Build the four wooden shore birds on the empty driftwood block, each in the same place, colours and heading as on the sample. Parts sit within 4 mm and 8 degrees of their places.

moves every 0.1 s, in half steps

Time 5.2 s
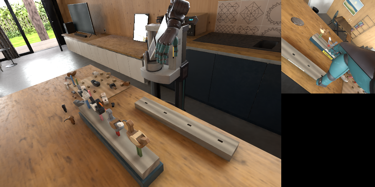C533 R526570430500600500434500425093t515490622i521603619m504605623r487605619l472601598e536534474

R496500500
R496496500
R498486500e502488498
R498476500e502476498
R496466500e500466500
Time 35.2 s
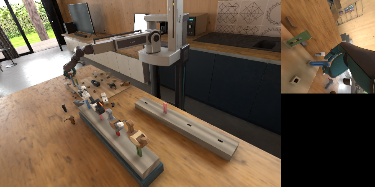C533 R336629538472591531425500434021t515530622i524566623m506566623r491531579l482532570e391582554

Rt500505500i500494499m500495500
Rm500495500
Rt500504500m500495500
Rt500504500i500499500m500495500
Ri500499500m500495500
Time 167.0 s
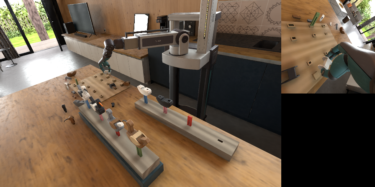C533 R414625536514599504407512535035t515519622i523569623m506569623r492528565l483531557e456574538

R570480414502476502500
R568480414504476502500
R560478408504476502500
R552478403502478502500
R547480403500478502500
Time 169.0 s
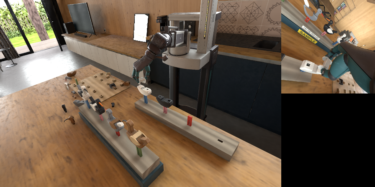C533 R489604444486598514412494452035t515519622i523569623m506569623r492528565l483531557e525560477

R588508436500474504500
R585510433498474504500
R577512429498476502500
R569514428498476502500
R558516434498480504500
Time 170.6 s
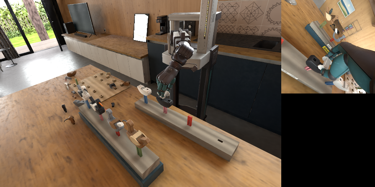C533 R516613419477597507430488429035t515519622i523569623m506569623r492528565l483531557e548569463

R494500502
hold
hold
R498504500500498498500
R498508500498496496500
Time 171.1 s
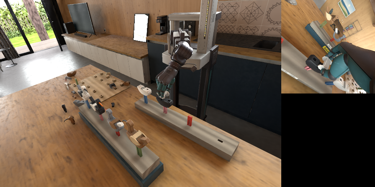C533 R516613419478597506431489429035t515519622i523569623m506569623r492528565l483531557e547569463

R498508500
R498508500
R498508500
R496508500
R496506498
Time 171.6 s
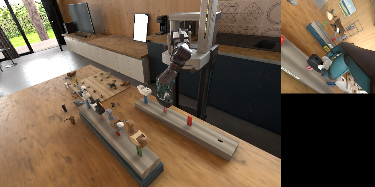C533 R516616419479598505431489428035t515519622i523569623m506569623r492528565l483531557e547571464

R494504498
R494502498
R496502498
R496504500502500498500
R496506500504500496500
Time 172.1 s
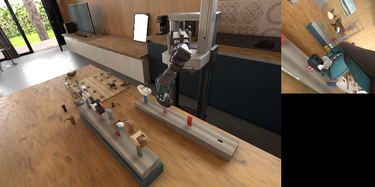C533 R516617418479598506431490428035t515519622i523569623m506569623r492528565l483531557e546572463

R496508498509500493500
R494508498511500489500
R494506498509500491500
hold
hold
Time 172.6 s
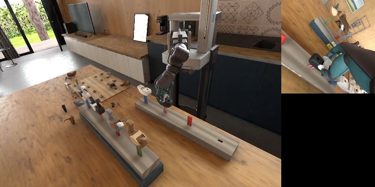C533 R515618418486598513431499428035t515519622i523569623m506569623r492528565l483531557e543571459

hold
R498504500
R498510500
R498512500
R496510500
R496510500
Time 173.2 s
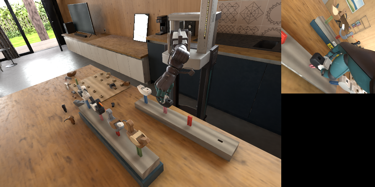C533 R515620418485598513431499428035t515519622i523569623m506569623r492528565l483531557e543572459

R498510500
R498506500
hold
hold
Rt500505499i500498499m500498499
Rt499500500i500501500m500499500r500500499
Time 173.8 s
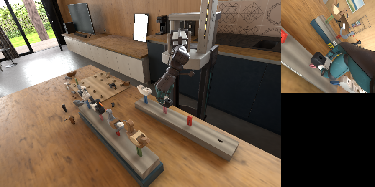C533 R515622418485598513431499428036t515519622i524570623m506570623r492528565l483531557e543574459

Rt500499500m500501500r500500499
Rm500501500r499500500
Rt500499500i500501500m500501500r499500500
Rm500501500r501500500
Rt500495500i500505500m500505500r501500500l500500501
Rt500493500i500510500m500510500r500500504l500500502
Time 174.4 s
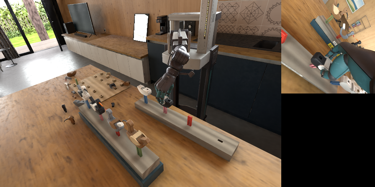C533 R515622418486598513431499428044t515515622i524574623m507574623r493528566l483531557e543574459

Rt500495500r499502509l500500508
Rt500499500l500500506
Rt500502500r499502507l500501509
Rr499501504l499501507
R498496502r500501503l500500502
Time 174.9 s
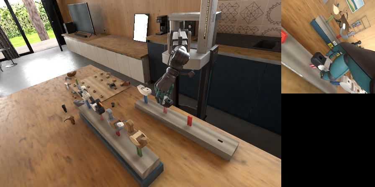C533 R515622418486598513431499428053t515513622i524581623m507581623r491531577l482531568e543574459

R498486502l500501502
R498478500l500501502
R496472500l500501503
R491464509
R482458523502498502500
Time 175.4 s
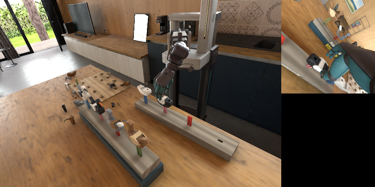C533 R514614420485598513431499428053t515513622i524581623m507581623r492531578l482532570e543568460

R465464544504494504500
R448476565506494504500
R431488572506492506500
R418490563507490509500
R410492550507490509500
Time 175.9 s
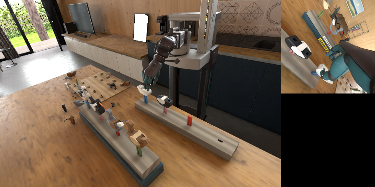C533 R497608436478596516437499422053t515513622i524581623m507581623r492531578l482532570e532564474

R403496542507490509500
R401500540509490511500
R401504542509490511500
R405510544507488511500
R407520542507488511500
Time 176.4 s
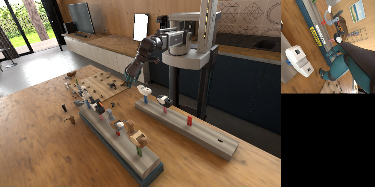C533 R471609448468593520446500416053t515513622i524581623m507581623r492531578l482532570e513565483

R405526540507490513500
R404528534505490512500
R402528532505490510500
R402528530505490510500
R404528528505488512500
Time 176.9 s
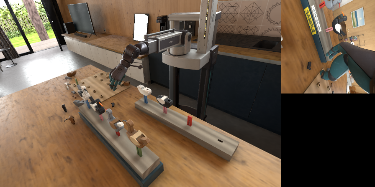C533 R444617457457588522455500411053t515513622i524581623m507581623r492531578l482532570e493572491

R404528528505488512500
R404528528505490510500
R402528528505490510500
R402528526505490512500
R402528522503490512500
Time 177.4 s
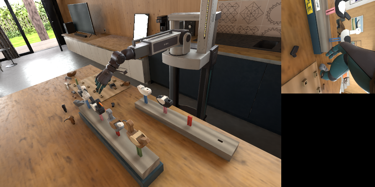C533 R417624465446582521464501407053t515513622i524581623m507581623r492531578l482532570e472580496

R401530515503490510500
R399528505503492508500
R402528498501492508500
R400528495501492508500
R408526494502494506500
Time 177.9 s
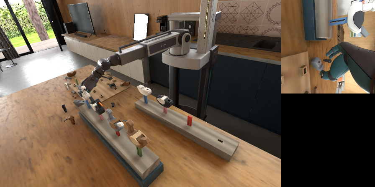C533 R390632466439577519471501404053t515513622i524581623m507581623r492531578l482532570e449588498

R420522493502496506500
R440522494500496506500
R464526494
R484524497
hold
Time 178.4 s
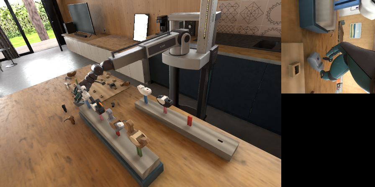C533 R378638465436575518474500404053t515513622i524581623m507581623r492531578l482532570e436595497

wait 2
R500500498
hold
R502500496
hold
R500500500502500500500
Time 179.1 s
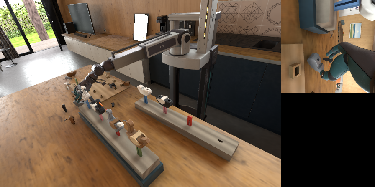C533 R379638464436575517474500404053t515513622i524581623m507581623r492531578l482532570e436595496

hold
hold
R500518500500498500500t500502500i500499500m500497500
R500536500t500505500i500496500m500496500
R500538500
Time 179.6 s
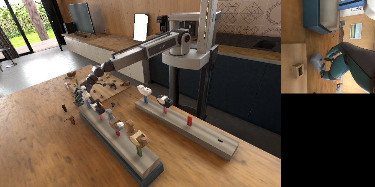C533 R379642464436575518474501403049t515515622i524580623m507579623r492531578l482532570e436599496

R500530500t501500500i500501500
R498522500t500504499i500499500m500496499r500499498l500500499
R498520500t500498500i500498500m500499500r499500500l500500501
R500512500t500501500
Rt500502500i500499500m500499500r500500499l500500501
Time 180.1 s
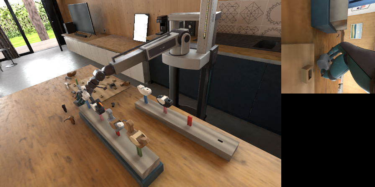C533 R379648465436575518474501403044t515517622i524577623m507576623r491531578l482532570e436604496

Rt500501500m500501500r500500499
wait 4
R498500500
hold
hold
hold
Rt500503500i500496500m500496500
Rt500504500i500494500m500495500
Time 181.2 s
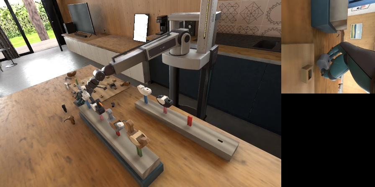C533 R379648465436575517474501403040t515520622i524575623m507575623r491531578l482532570e436604496

Rt500504500i500494500m500495500
Rt500504500i500494500m500494500
Rt500504500i500494500m500495500
Rt500504500i500494500m500494500
Rt500504500i500493499m500494500
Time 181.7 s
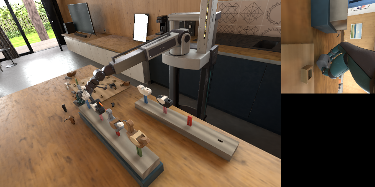C533 R379648464436575517474501403028t515524622i524567623m507567623r491531578l482532570e436604496

Rt500501500i500497500m500499500
Rt500507498i500496499m500498498r500499498l501500499
Rt501513497i499495499m499496498r500499496l501500497
Rt501514496i499494499m499495498l502499496
Rt502513496r500499496l502500496
